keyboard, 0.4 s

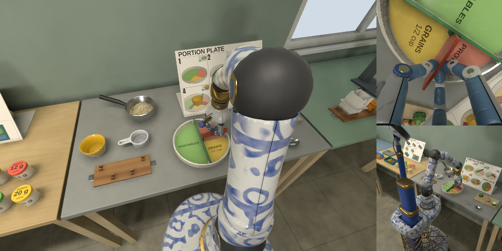R 110 570 460, 1 100 1, -27 -1 96, 1, tips 0 -10 145, 5 5 145, -6 5 144. Base. Head -15 49. Camera 632, 0 76 65, 100 0 0

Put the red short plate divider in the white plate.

> f9 z12
